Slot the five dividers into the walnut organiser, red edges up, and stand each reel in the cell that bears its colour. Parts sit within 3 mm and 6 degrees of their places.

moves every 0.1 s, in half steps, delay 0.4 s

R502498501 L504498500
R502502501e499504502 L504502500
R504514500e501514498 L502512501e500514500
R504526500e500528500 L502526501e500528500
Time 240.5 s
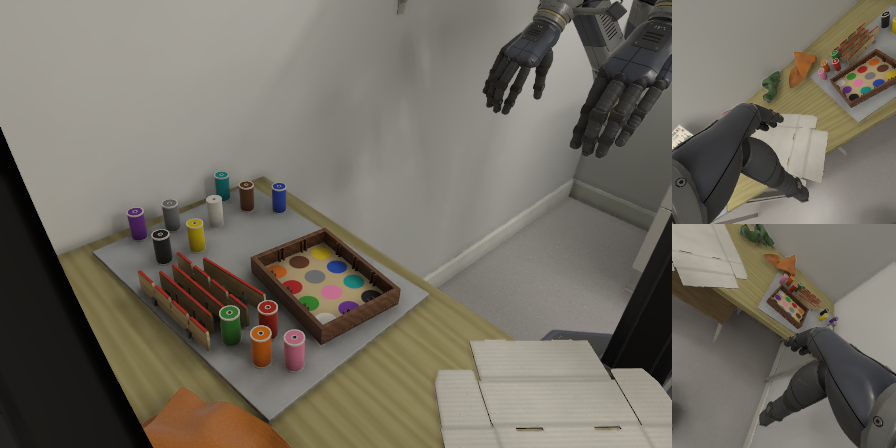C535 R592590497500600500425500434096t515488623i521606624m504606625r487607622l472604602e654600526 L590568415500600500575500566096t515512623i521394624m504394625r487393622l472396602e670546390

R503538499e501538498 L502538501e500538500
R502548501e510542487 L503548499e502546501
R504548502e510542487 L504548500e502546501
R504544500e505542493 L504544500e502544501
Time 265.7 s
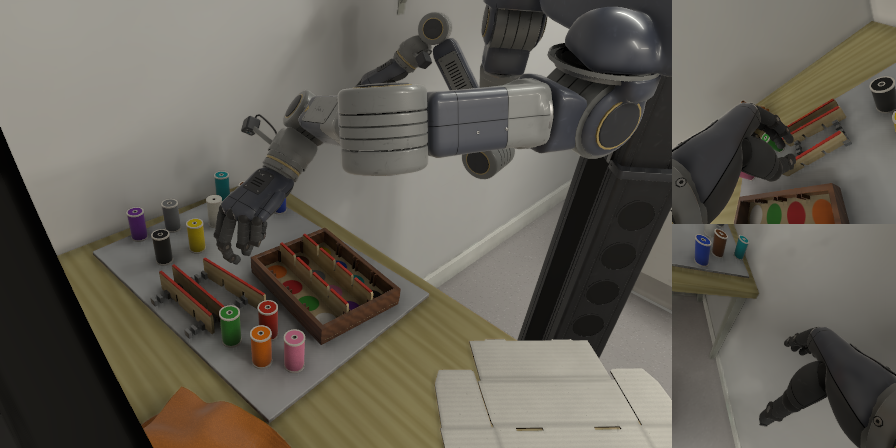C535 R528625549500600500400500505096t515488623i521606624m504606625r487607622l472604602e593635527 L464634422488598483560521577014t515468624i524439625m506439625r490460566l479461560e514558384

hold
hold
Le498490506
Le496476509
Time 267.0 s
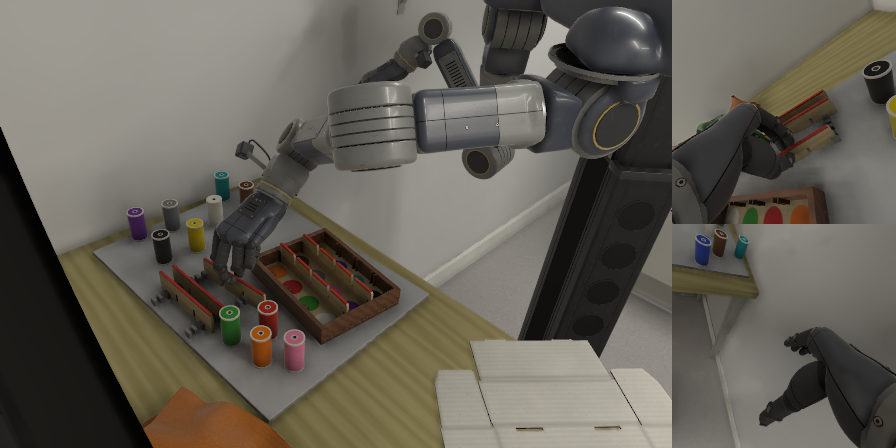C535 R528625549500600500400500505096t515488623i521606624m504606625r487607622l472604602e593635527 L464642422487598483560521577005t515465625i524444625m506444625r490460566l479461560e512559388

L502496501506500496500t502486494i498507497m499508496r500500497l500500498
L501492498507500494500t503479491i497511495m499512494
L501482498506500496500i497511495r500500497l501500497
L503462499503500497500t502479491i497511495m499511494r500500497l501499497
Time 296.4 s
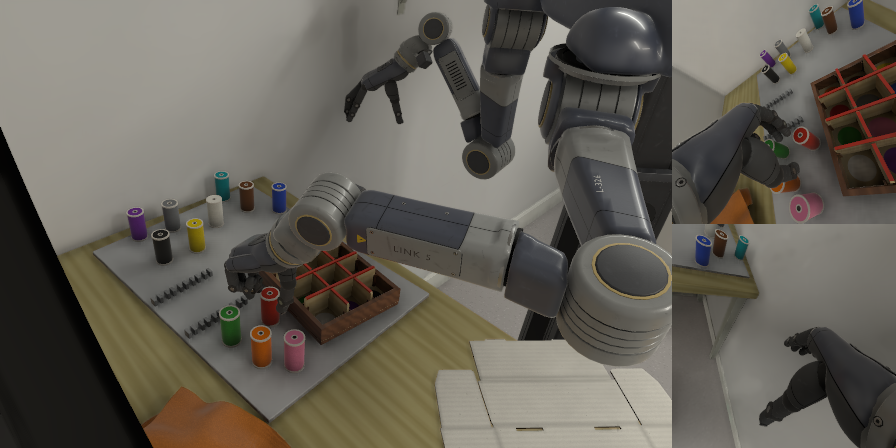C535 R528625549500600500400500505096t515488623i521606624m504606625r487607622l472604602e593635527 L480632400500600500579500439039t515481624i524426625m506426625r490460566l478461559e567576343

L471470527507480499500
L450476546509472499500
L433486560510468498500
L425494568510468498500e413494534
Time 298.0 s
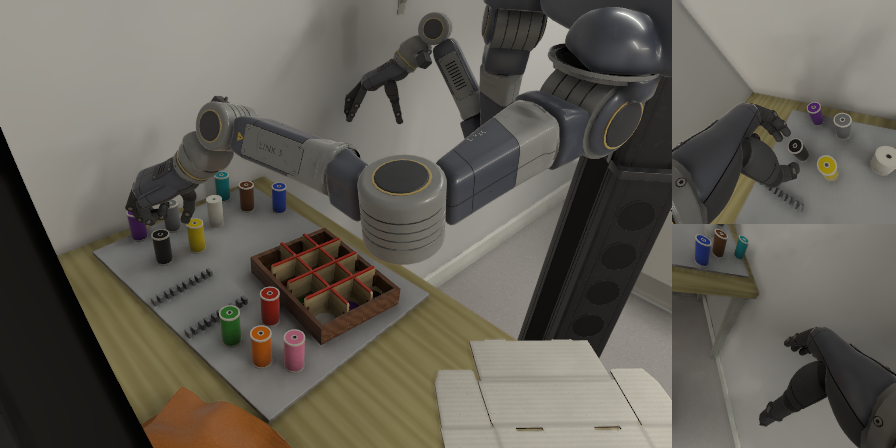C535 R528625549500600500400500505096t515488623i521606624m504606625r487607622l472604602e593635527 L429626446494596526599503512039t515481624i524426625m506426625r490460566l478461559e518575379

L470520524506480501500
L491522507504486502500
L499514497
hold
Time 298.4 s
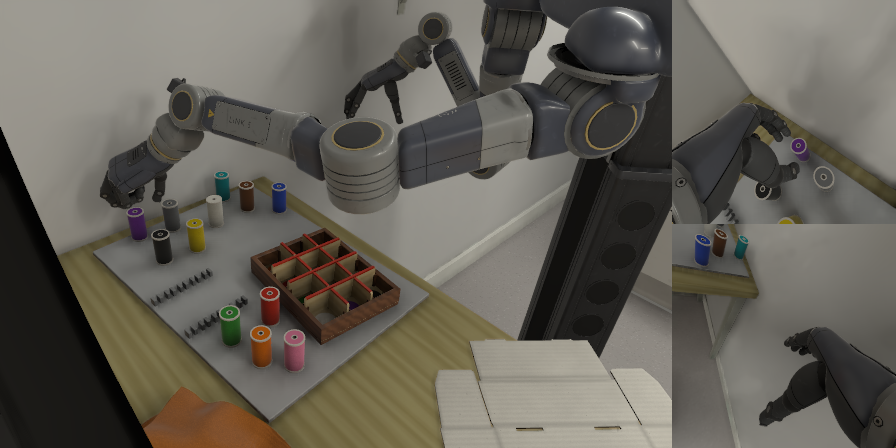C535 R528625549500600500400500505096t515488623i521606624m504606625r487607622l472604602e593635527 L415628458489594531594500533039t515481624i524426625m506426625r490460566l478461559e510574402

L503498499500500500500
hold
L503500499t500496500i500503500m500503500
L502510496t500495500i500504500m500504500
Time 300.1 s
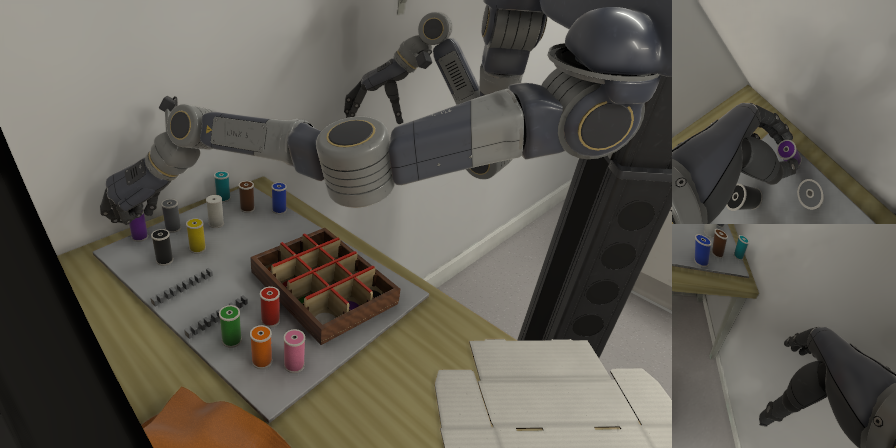C535 R528625549500600500400500505096t515488623i521606624m504606625r487607622l472604602e593635527 L414636458487594531593500537024t515473624i524434625m506433625r490460566l479461559e510579406

L568444464500518500500t501483495i499509497l500500498e523484407
L584472458501524498500t501481494i499509497m500511496r500500497l500500498e537500398
L593490455501528498500t502478493i498510497m500512496l500499498e547512401
L595498456501530498500r500499497l500499498e556516406
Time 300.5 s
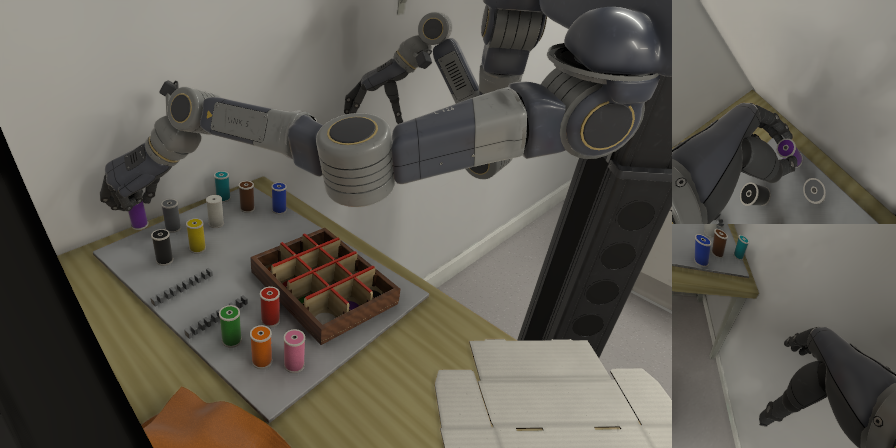C535 R528625549500600500400500505096t515488623i521606624m504606625r487607622l472604602e593635527 L419623455488594532594500534023t515471624i524434625m506433625r490460562l479461556e511573396

L595500456500530500500l500499498e562510411
L596500459500530500500r500499498l500499498
L596500459501530498500
L596498459501530498500e574510434
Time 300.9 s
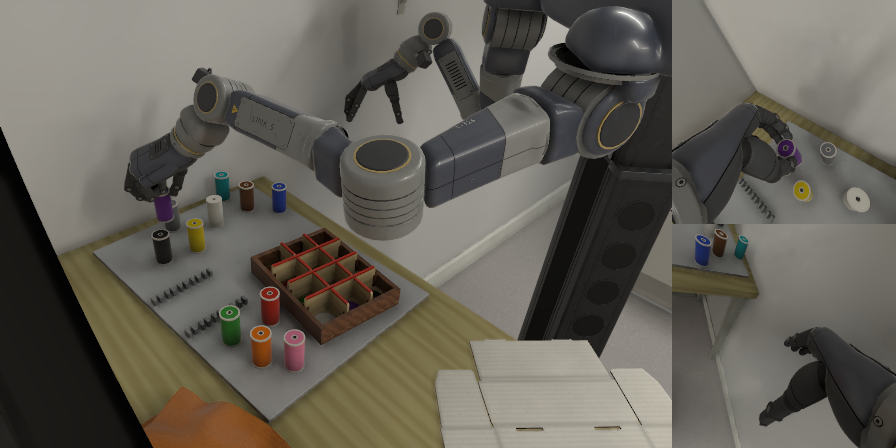C535 R528625549500600500400500505096t515488623i521606624m504606625r487607622l472604602e593635527 L436620447494594533598500518022t516471624i524435625m506433625r490460559l479460554e521574374

L595498456501530498500r499499499l500499499e578506440
L595500456501530498500e582508446
L596500459501530498500e586508452
L596500459500530500500e589508460
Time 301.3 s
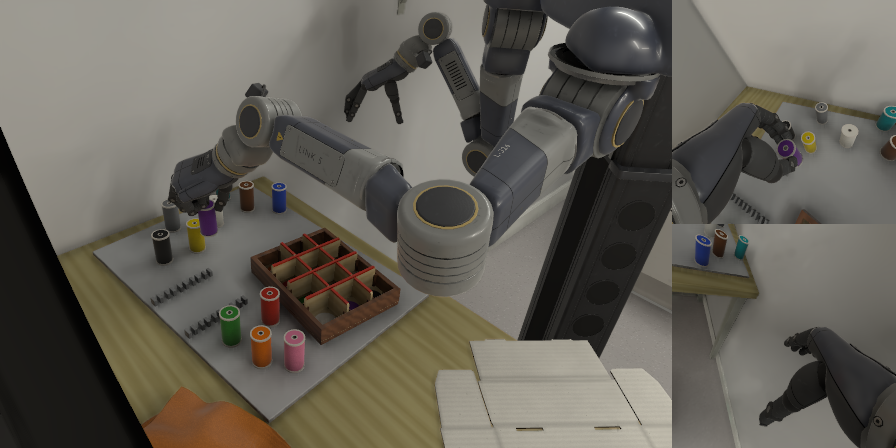C535 R528625549500600500400500505096t515488623i521606624m504606625r487607622l472604602e593635527 L459619437502594534600501493022t516471624i523434625m506434625r490459557l478459552e537576357

L594500458500530500500e590508467
L594500458501530498500
L594498460501530498500
L593500462501530498500
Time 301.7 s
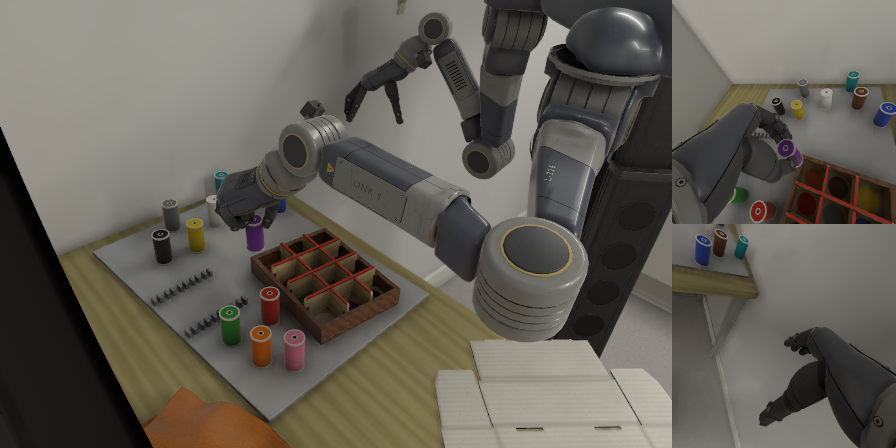C535 R528625549500600500400500505096t515488623i521606624m504606625r487607622l472604602e593635527 L480619427509594533596500472022t516471624i523434625m506434625r490458556l478458551e556578347

L585504465500528500500e582510496
L573508468500526500500e569508501
L545514480501520498500e540510504
L521520492501512498500t500478492m499512495r500499499
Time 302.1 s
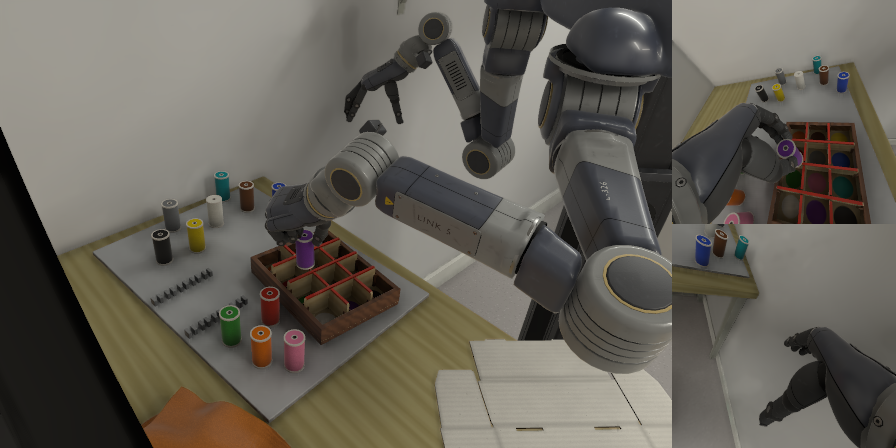C535 R528625549500600500400500505096t515488623i521606624m504606625r487607622l472604602e593635528 L501620418516594530587500451022t516471624i523434625m506434625r490458556l478458551e577581343

L508514497
hold
hold
L504522502495500507500
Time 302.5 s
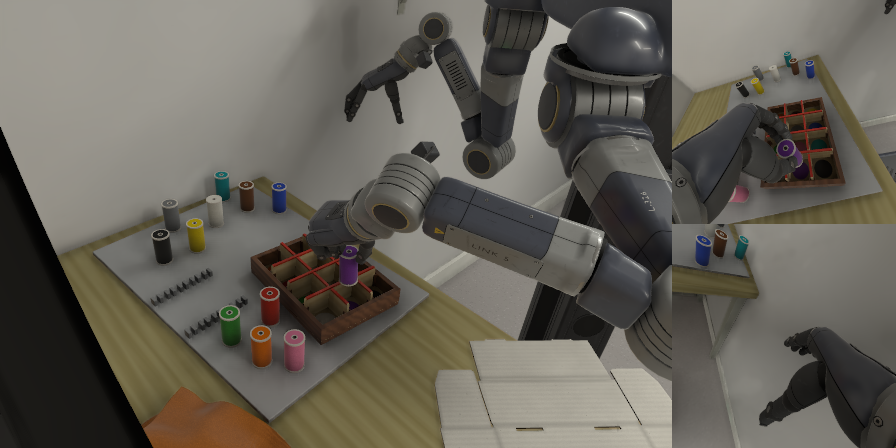C535 R528625549500600500400500505096t515488623i521606624m504606625r487607622l472604602e593635527 L511623413521594527579500439022t516471624i523434625m506434625r490458556l478458551e587584343

L504544502492500509500
L504546502495500507500
L504540502
L502528501499500502500
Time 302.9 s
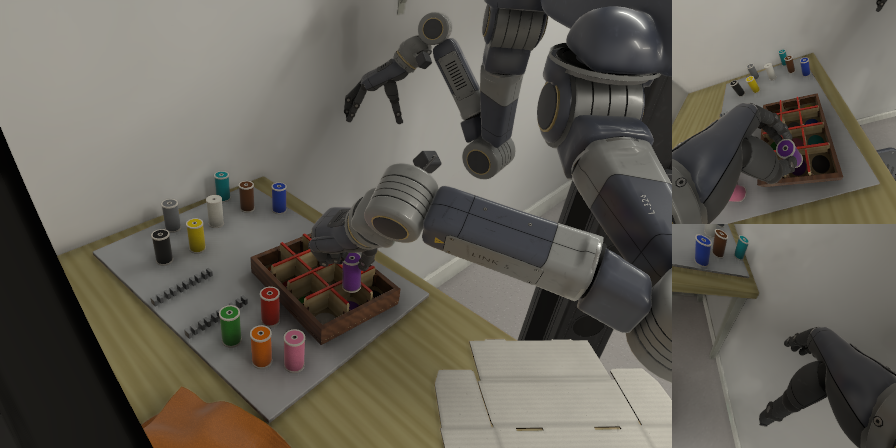C535 R528625549500600500400500505096t515488623i521606624m504606625r487607622l472604602e593635527 L511624413520594527579500439022t515471624i523434625m506434625r490457556l478458551e588585344

L503516499
L502506501
hold
hold
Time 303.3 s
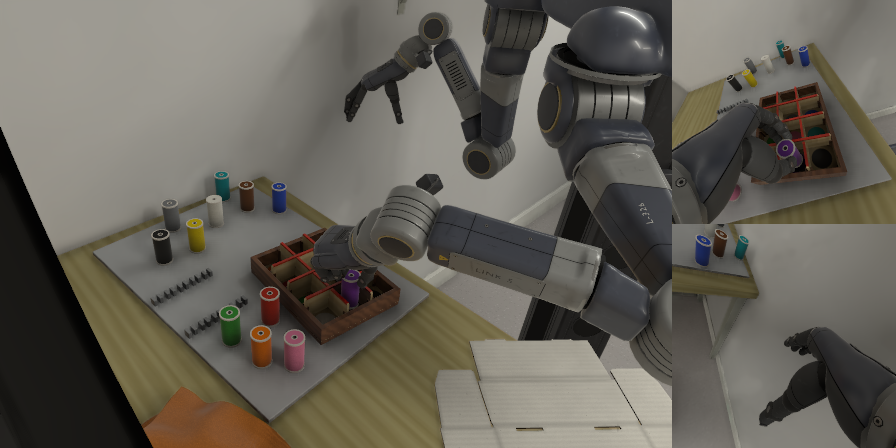C535 R528625549500600500400500505096t515488623i521606624m504606625r487607622l472604602e593635527 L512634413517596524579501439022t515471624i523434625m506434625r490457556l478458551e590589346

L502502501t500484495i500507498m500509496
Lt500494499i500502500m500503499
Lt500501500i500499500m500499500
L502502501t500502500i499497500m500498500
L502500501t500503500i499496500m500497500
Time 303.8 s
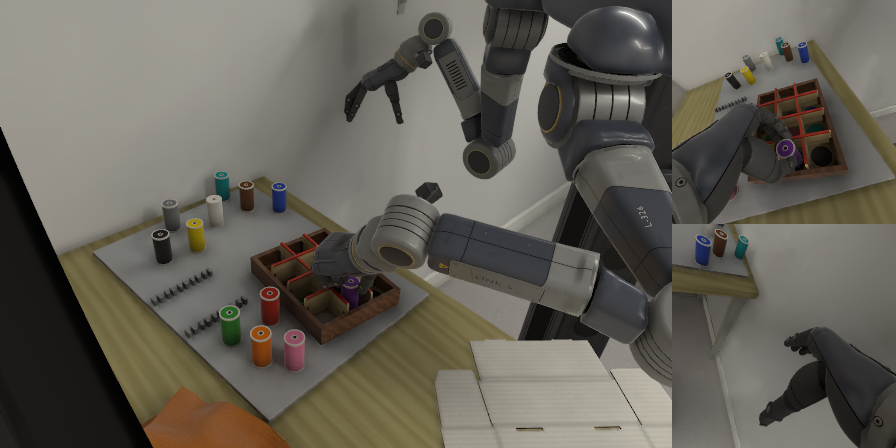C535 R528625549500600500400500505096t515488623i521606624m504606625r487607622l472604602e593635527 L512635413516596524579502439022t515472624i523435625m506434625r490457556l478458551e591590346

L502492501t500504500i500496500m500496500e496488494
L502474501499504502500t500507500i500494500m500494500r500501504l500502503
L498462499497508503500t500505500i501496500l501503505
L484458487495518507500r500502507l500501503
L468462473493526510500t500501500i501499500m501499500r500501504l501501505
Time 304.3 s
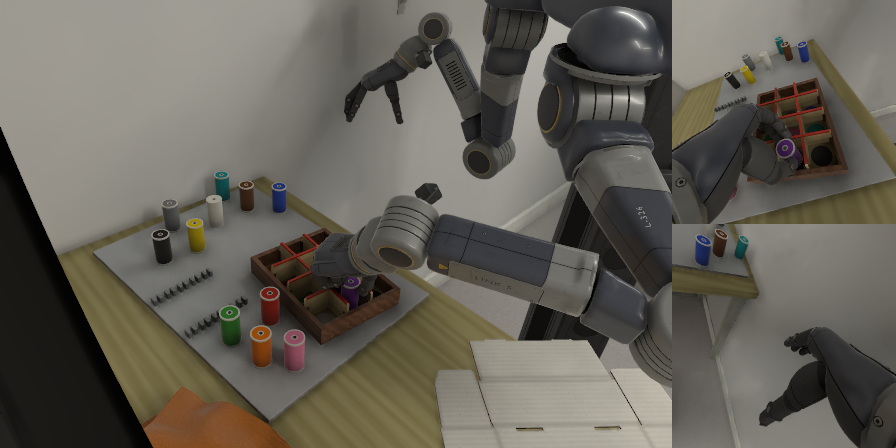C535 R528625549500600500400500505096t515488623i521606624m504606625r487607622l472604602e593635527 L512635413516596524579502439030t515475624i523431625m506430625r490457556l478458551e590589345

L448476458491530511500
L436492451491532511500r500500502l501501504
L432498447493534512500r500500502
L432498445491534511500r500500502e436484503
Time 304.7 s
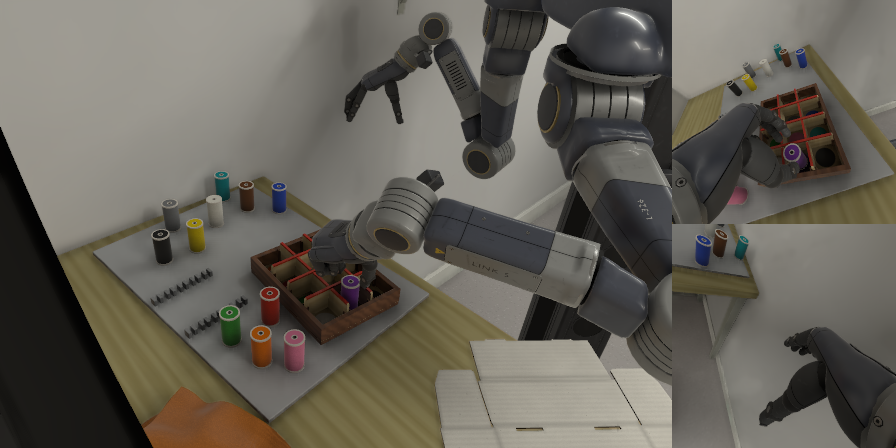C535 R528625549500600500400500505096t515488623i521606624m504606625r487607622l472604602e593635528 L509627411515597519573503431039t515480624i524427625m506426625r490459561l478460555e585585343

L432498445491532511500r500500502l500500501e432480506
L436502446490532513500e434486511
L448512458491530511500e446494514
L463520469493526510500e460500513
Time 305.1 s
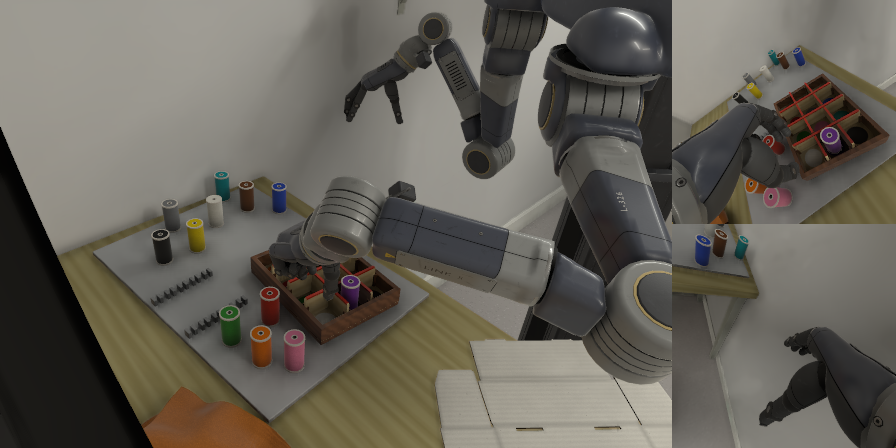C535 R528625549500600500400500505096t515488623i521606624m504606625r487607622l472604602e593635528 L494626399510599510553503415039t515480624i524426625m507426625r490459564l479461559e571583344

L481524483494518508500
L494520493496510505500
L502510501
L504502502499502502500
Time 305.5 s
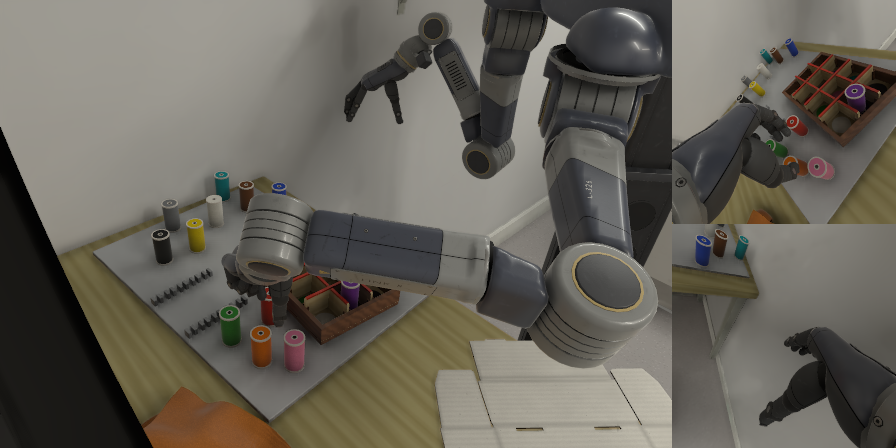C535 R528625549500600500400500505096t515488623i521606624m504606625r487607622l472604602e593635527 L481627388503600502532501405039t515480624i524426625m507426625r490460566l479461560e559581346

hold
hold
L503510499t500496500i500503500m500503500
L503522499t500495500i500504500m500504500
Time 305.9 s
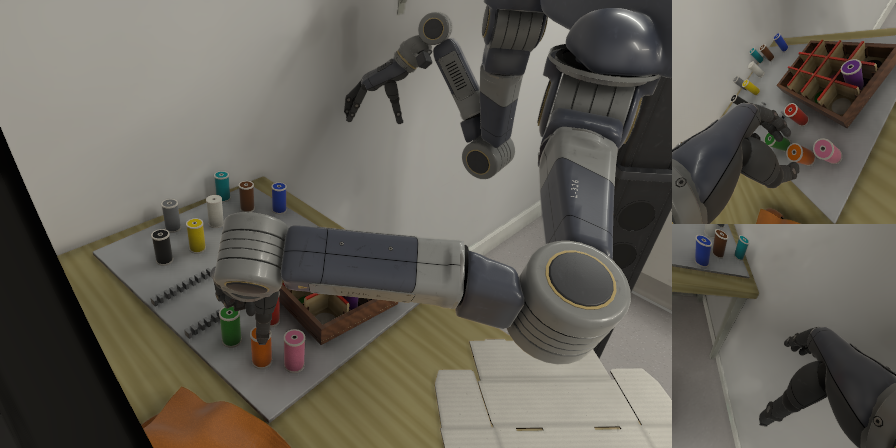C535 R528625549500600500400500505096t515488623i521606624m504606625r487607622l472604602e593635528 L479631387501600500525500403039t515480624i524426625m507426625r490460566l479461560e557582347

L503526499m500504500
L502522501t500496500i500504500m500504500
L502514501t500497500m500504500
L502506501t500497500i500503500m500504500
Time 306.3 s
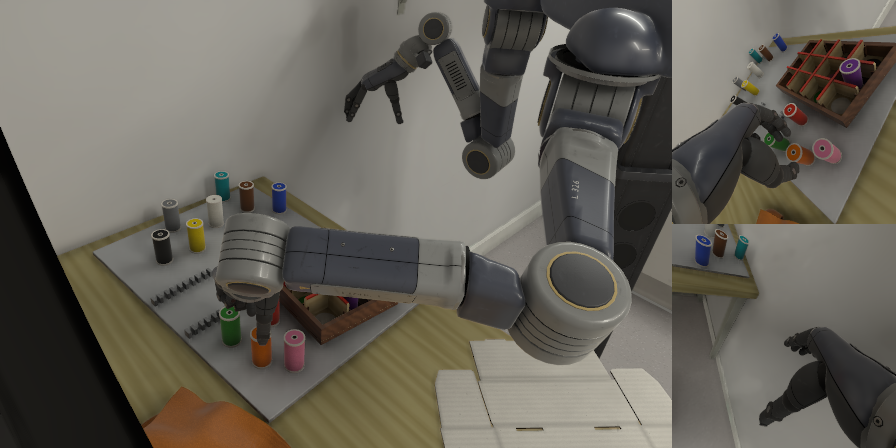C535 R528625549500600500400500505096t515488623i521606624m504606625r487607622l472604602e593635528 L479633386500600500525500403036t515479624i524428625m507427625r490460566l479461560e558584348

Lt500497500i500503500m500504500
L502498501t500501500i500504500m500504500
L502494501i500501500m500499500
L502490501t501491498i499502500m500503499l500500499
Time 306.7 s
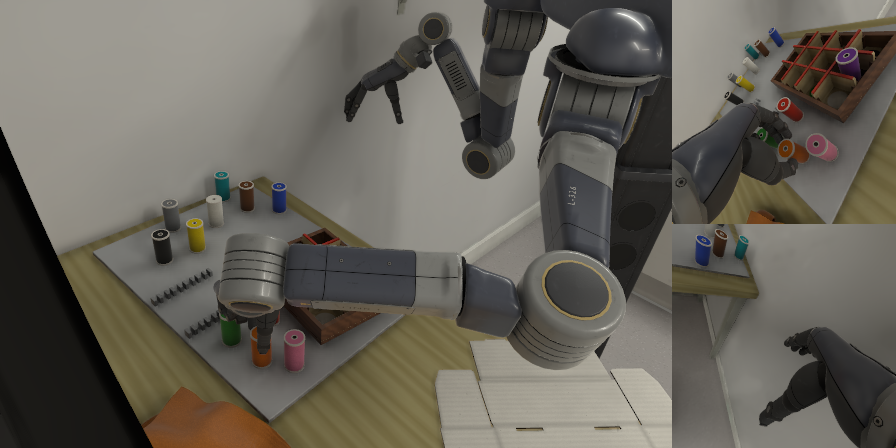C535 R528625549500600500400500505096t515488623i521606624m504606625r487607622l472604602e593635528 L479637386500600500525500403027t515474624i524432625m507432625r490460566l479461560e558586348

L502472501t502481495i499504498m499506497r500500497l501500497e498482495
L502452505t502479494i499507498m499509497e497472492
L504432521t501486496i499507498m499507497r500500497e492466492
L503424543500498500500t500486496i499508498m500508497r500500497l501500497e487464494
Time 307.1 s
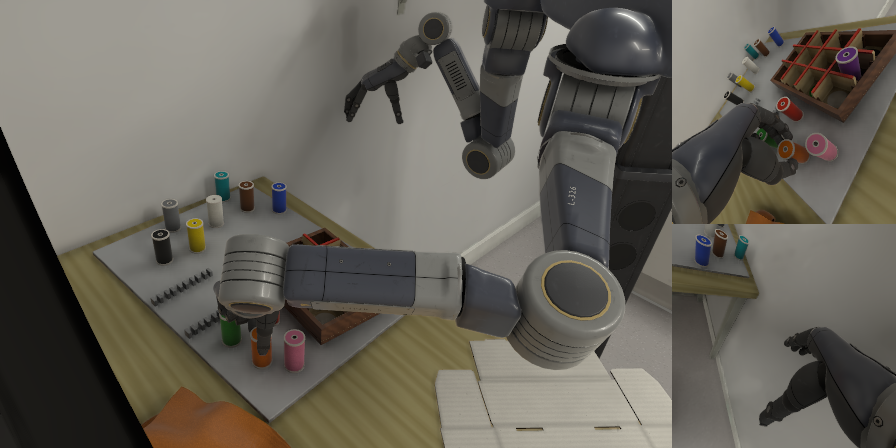C535 R528625549500600500400500505096t515488623i521606624m504606625r487607622l472604602e593635528 L479637386500600500525500403026t515475624i524434625m507434625r490460566l479461560e558585348

L502442571
L502470590t500485496i499509498m500508497r500500497
L504490602r500499497l500500498e466496514
L505498605t501484496m500509497l500500498e462496516
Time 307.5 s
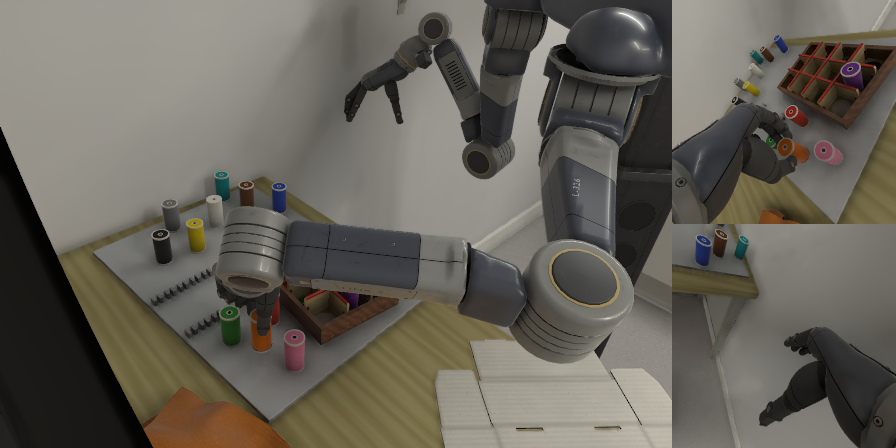C535 R528625549500600500400500505096t515488623i521606624m504606625r487607622l472604602e593635527 L480625389500600500525500403023t516471624i524433625m506434625r490460563l479461557e557578346

L503498604r500499497e458496521
L504500602t502482495m500509497l500499498e454498526
L503506593t502481494i498509497r500499498e456500527
L504510578t502480493i498510497m500510496e460502526
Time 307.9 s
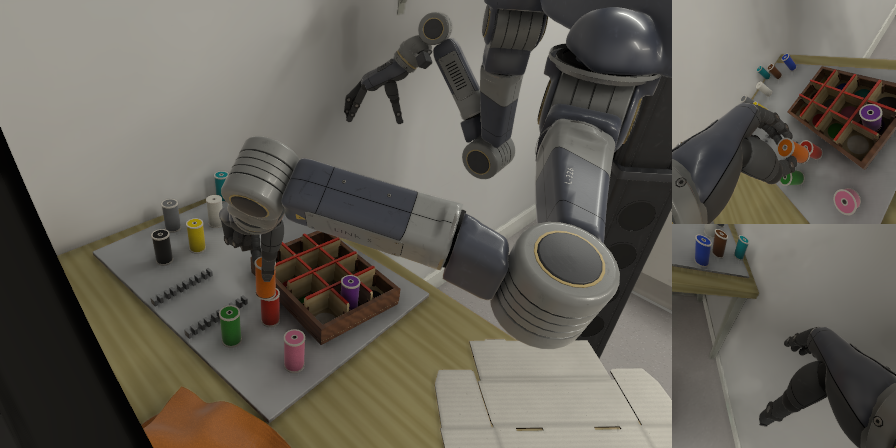C535 R528625549500600500400500505096t515488623i521606624m504606625r487607622l472604602e593635528 L480620409500600500525500403022t515472624i524434625m506434625r490459559l479461554e550577349

L503516549r499499499l500499499
L504520521t502480493r499499499
L502512505l500499500
hold
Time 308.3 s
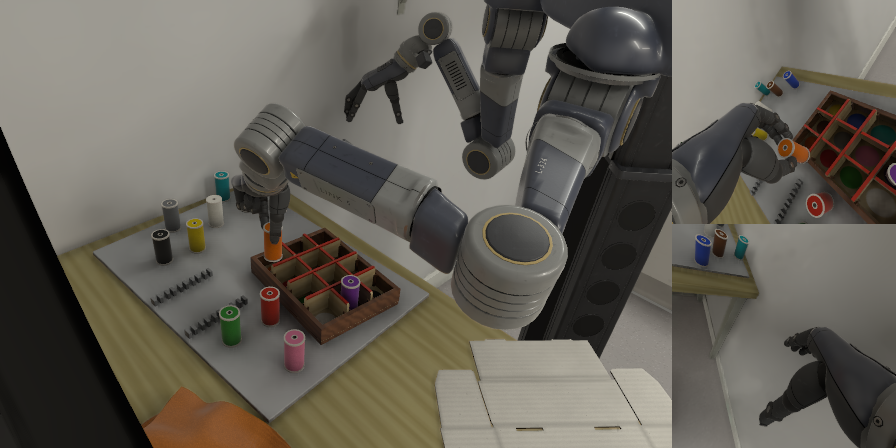C535 R528625549500600500400500505096t515488623i521606624m504606625r487607622l472604602e593635527 L480621430500600500525500403022t515471624i524434625m506434625r490458557l479460552e540576354

hold
hold
L503522499
L502544494503500499500
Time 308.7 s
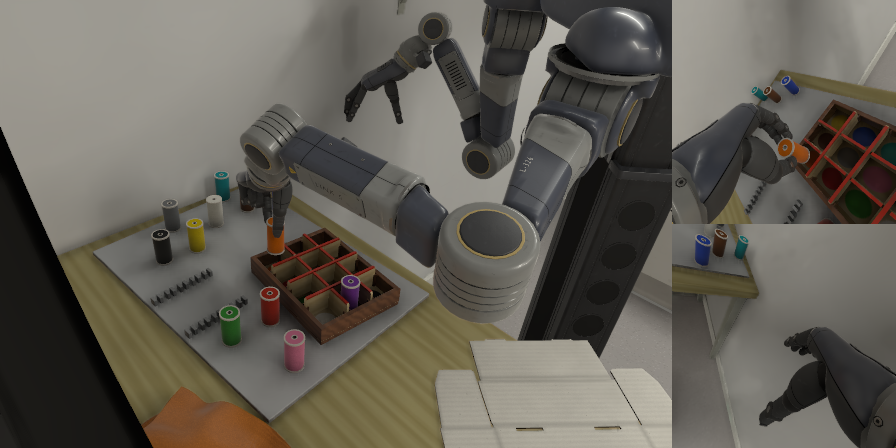C535 R528625549500600500400500505096t515488623i521606624m504606625r487607622l472604602e593635527 L480624435500600500525500403022t515471624i524434625m506434625r490457556l478459551e539578356

L502548496
L501540498e505518504
L502528501
L502514501
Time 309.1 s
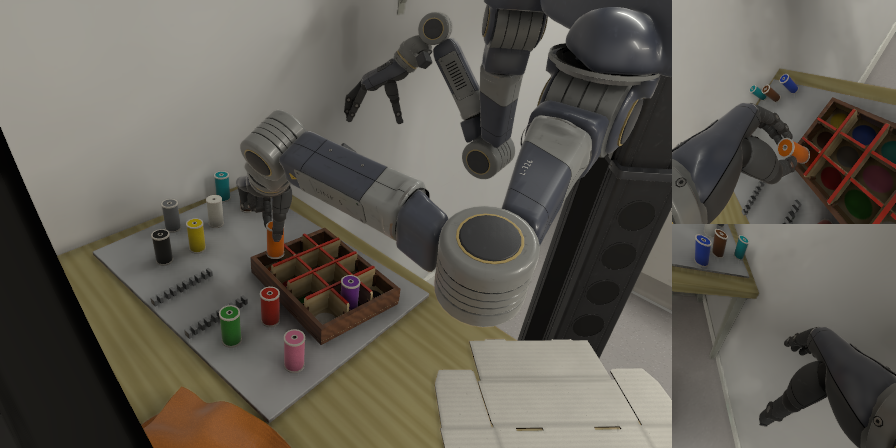C535 R528625549500600500400500505096t515488623i521606624m504606625r487607622l472604602e593635527 L480630434501600501525501403022t515471624i524434625m506434625r490457556l478459551e540581356

L502506501
hold
hold
Lt501490498i499505499m500505499
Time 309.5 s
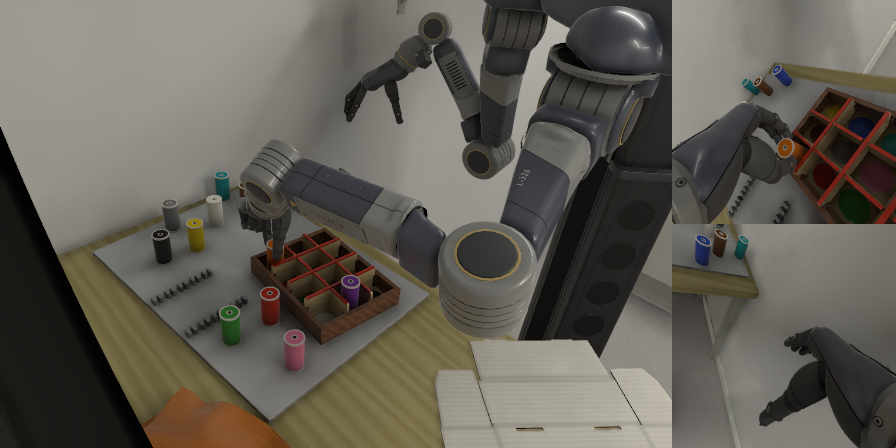C535 R528625549500600500400500505096t515488623i521606624m504606625r487607622l472604602e593635527 L480635434501600501525501403022t515471624i524434625m506434625r490457556l478459551e541584357

L503502499t500501500i500501500m500501500
Lt500501500i500498500m500498500
Lt500502500i500497500m500497500
L502500501t500503500i500496500m500496500
L502492501t500507500i500493500m500494500r500501502l500501502
L502476501t500508500i500495500r501503503l501503503
L499460506t500505500m500496500r500502506l501502505
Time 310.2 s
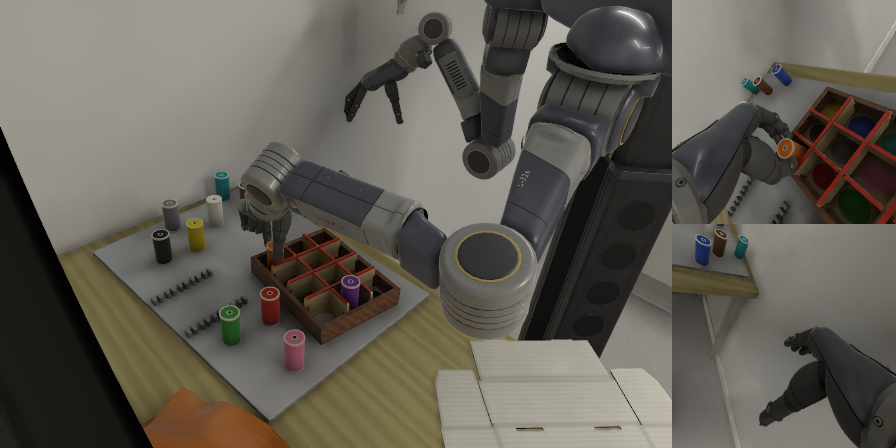C535 R528625549500600500400500505096t515488623i521606624m504606625r487607622l472604602e593635527 L480636434501600501526501403027t515474624i524431625m506432625r490457556l478459551e541584357

L480454526r500501504
L460460548r500500503e444470535
L445476566r500500502l500500502e431474553
L440490574r500500502e429484568
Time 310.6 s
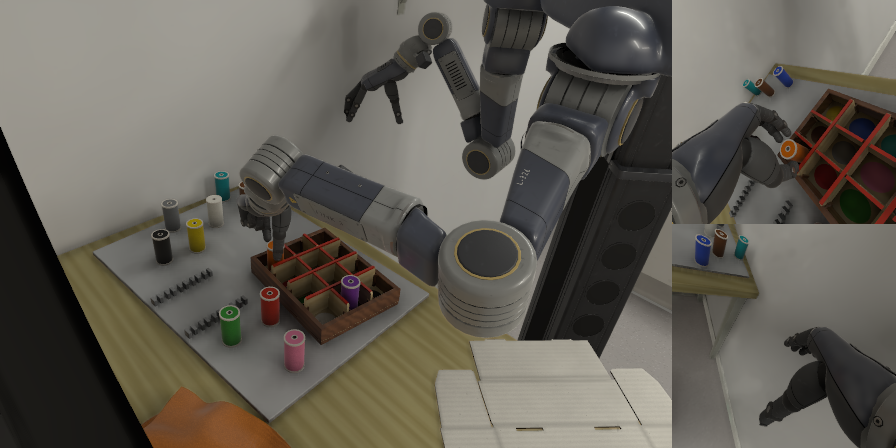C535 R528625549500600500400500505096t515488623i521606624m504606625r487607622l472604602e593635527 L480631435501600501526501403039t515481624i524426625m506427625r490460559l479461554e541582356

L439498576499500502500r500500502l500500502
L439500576r500500502
L438498573499500502500r500500502l501500502
L439500572r500500502
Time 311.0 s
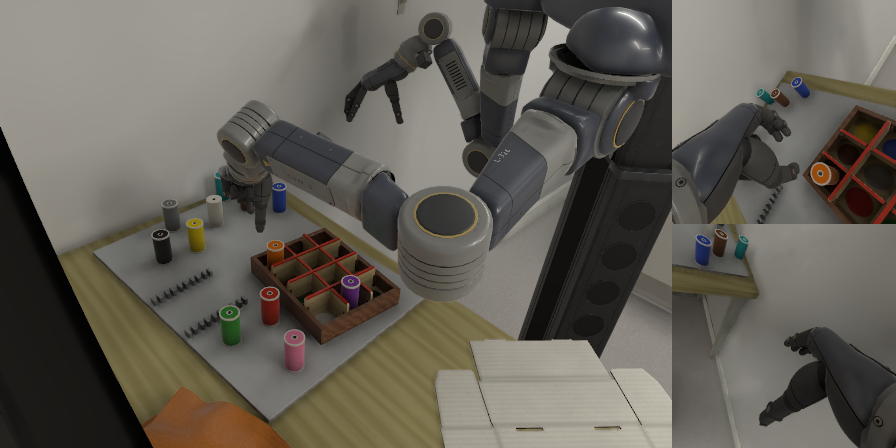C535 R528625549500600500400500505096t515488623i521606624m504606625r487607622l472604602e593635527 L468626448501600501525501403040t515481624i524426625m506426625r490460563l478461557e527577367

L446510564e463492586
L458520552499500502500
L475524528
L491522511
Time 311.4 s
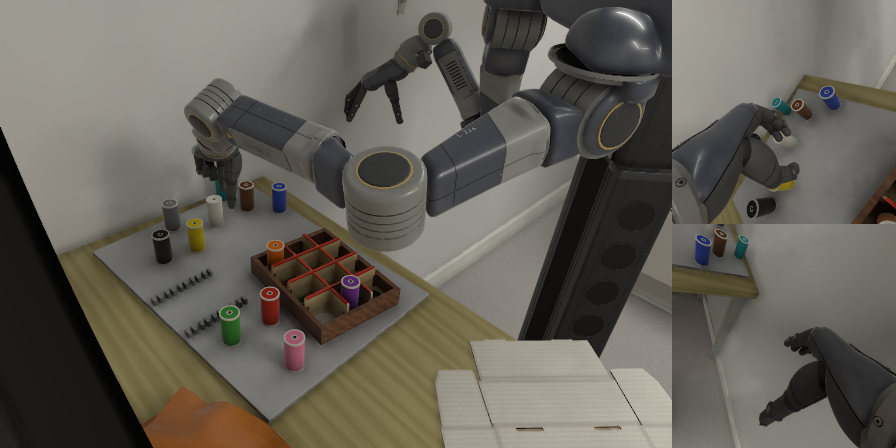C535 R528625549500600500400500505096t515488623i521606624m504606625r487607622l472604602e593635527 L454626464501600500525500403040t515481624i524426625m506426625r490460565l479461559e515576386

L500512500
hold
hold
hold
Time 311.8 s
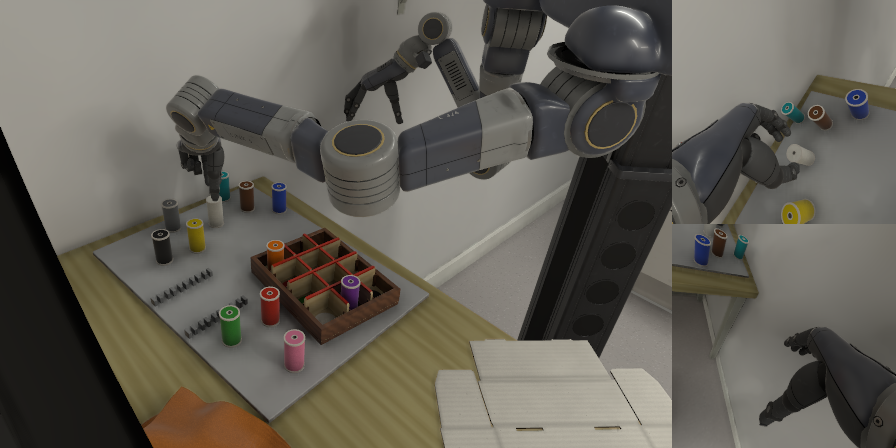C535 R528625549500600500400500505096t515488623i521606624m504606625r487607622l472604602e593635527 L448631472501600500525499403040t515481624i524426625m506426625r490460566l479461560e511576398

hold
hold
hold
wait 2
L502510496t500496500i500505500m500504500
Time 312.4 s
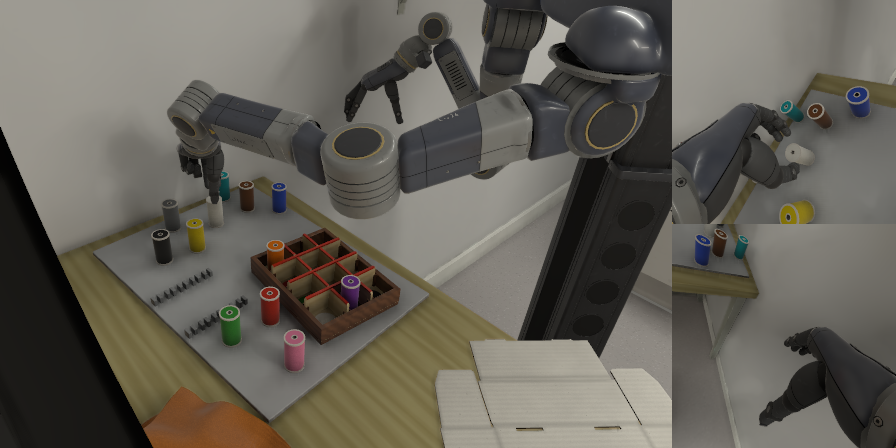C535 R528625549500600500400500505096t515488623i521606624m504606625r487607622l472604602e593635527 L448631472500600500525500403040t515481624i524426625m506426625r490460566l479461560e511577398

L502522496
L503526499t500496500m500504500
L503522499t500497500i500505500m500504500
L503514499t500497500m500504500
Lt500497500i500505500m500504500
Lt500497500i500505500m500504500
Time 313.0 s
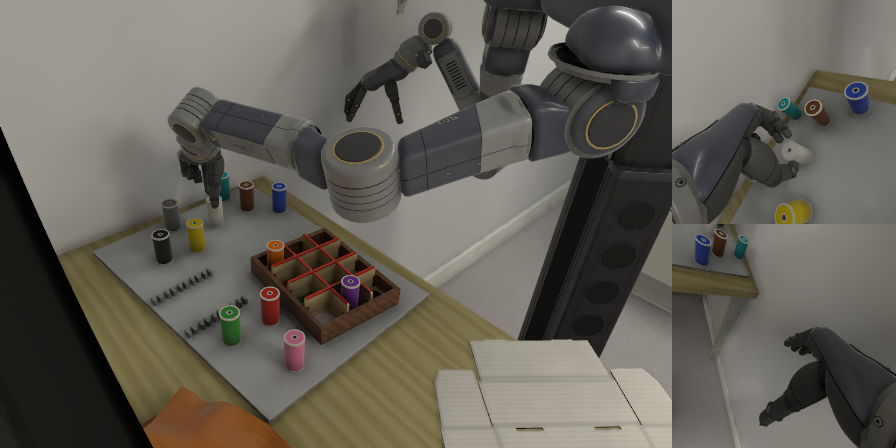C535 R528625549500600500400500505096t515488623i521606624m504606625r487607622l472604602e593635527 L448635471500600500525500403032t515477624i524430625m506429625r490460566l479461560e512579398

L501498498t500501500i500505500m500504500
L501496498t500497500i499501500m500501500
L503490499t501488497i499504498m500504498r500500498l500499498
L503470499t502478494i498507497m500507497r500500497l500500497
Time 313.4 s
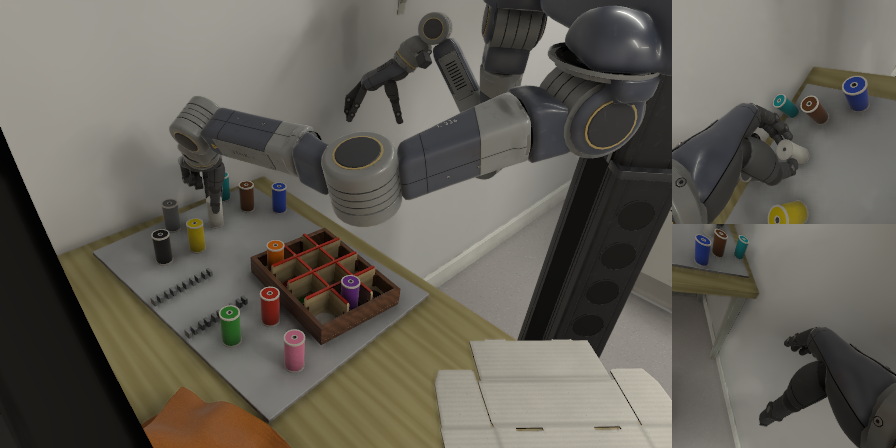C535 R528625549500600500400500505096t515488623i521606624m504606625r487607622l472604602e593635527 L448637471500600500525500403025t515475624i524436626m506434625r490460566l479461560e512580398

L503448497t502477493i498510497m499509496l501500497e495472491
L513426486i498511497m499511496r500500497l501500497e499460471
L525414472r500500497e504460456
L546434448l500500498e519476430
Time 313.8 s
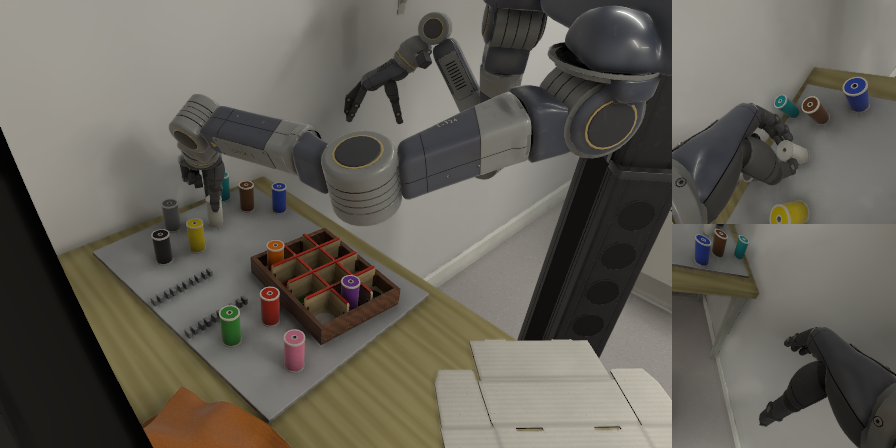C535 R528625549500600500400500505096t515488623i521606624m504606625r487607622l472604602e593635527 L448634471500600500525500403023t515473624i524436625m506435625r490460564l479461558e512579398

L561466428r500500497l500500498e536494411
L569488416e550504404
L572498413r500499497l500499498e556510411
L571500415e565512415
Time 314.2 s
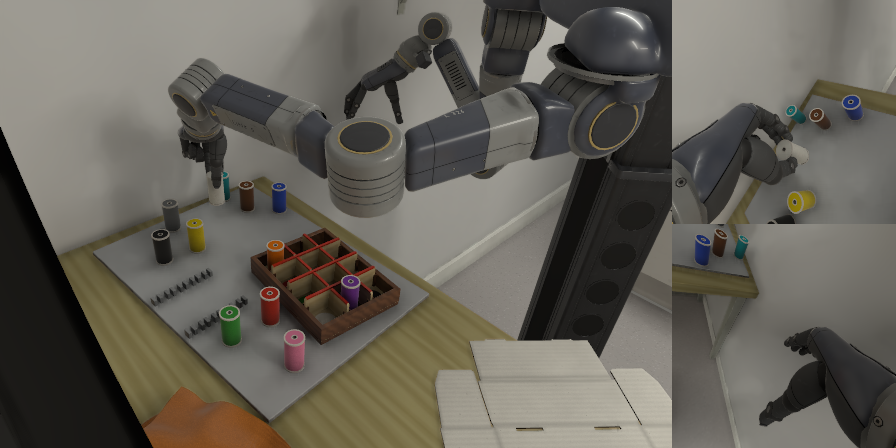C535 R528625549500600500400500505096t515488623i521606624m504606625r487607622l472604602e593635527 L455618463500600500525500403022t515473624i523437625m506435625r490460561l479461555e514571387

L571500417e571512422
L571500417t501479494r499499498l500499499e574512430
L571500415e580512436
L571500415e586512441
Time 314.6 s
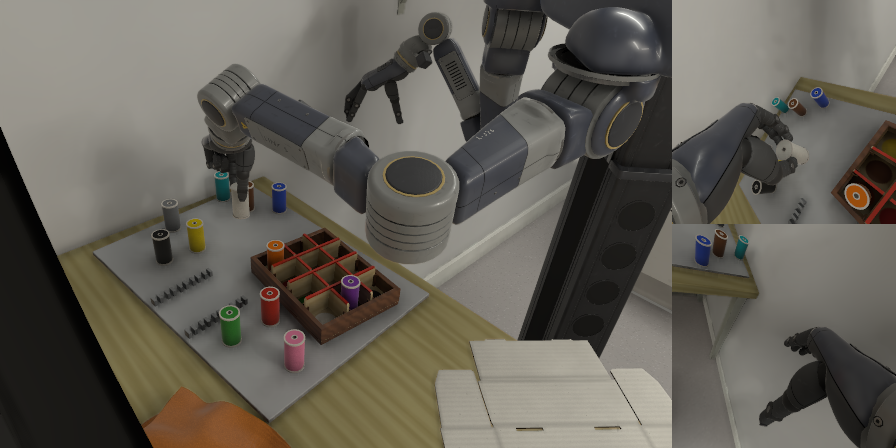C535 R528625549500600500400500505096t515488623i521606624m504606625r487607622l472604602e593635527 L468617447500600500525500403022t515473624i523437625m506435625r490459558l479460553e526573366

L571500417r500498499l500499499e589512449
L572500418e593512457
L570500419e596508463
L561510428
